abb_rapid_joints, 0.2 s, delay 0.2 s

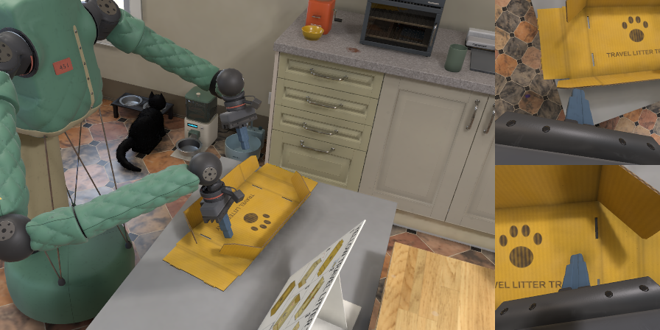R joints 52 41 -52 103 -130 91 43, 846 -230 17, 35 2 -94, 6 -100 0, 0. L joints 49 34 -47 119 -131 98 35, 742 95 92, 39 -18 -90, -42 -91 0, 0. Torso joints 591. Camera 1305 -1240 1010, -31 76 -57, 91 42 6
T_ROB_R: MoveAbsJ [52.1,41.1,-51.6,103.0,-130.2,90.9,43.1], vmax, fine, tool0;
T_ROB_R: g_MoveTo 0.0;
T_ROB_L: MoveAbsJ [49.1,34.0,-46.5,118.6,-130.8,98.4,35.1], vmax, fine, tool0;
T_ROB_L: g_MoveTo 0.0;
Set_torso [591.3];

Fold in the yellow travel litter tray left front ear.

T_ROB_R: MoveAbsJ [51.6,40.9,-52.0,102.3,-130.3,90.4,42.9], vmax, fine, tool0;
T_ROB_L: MoveAbsJ [45.6,33.3,-47.8,117.4,-137.0,97.6,40.9], vmax, fine, tool0;
T_ROB_L: g_MoveTo 0.1;
Set_torso [589.9];
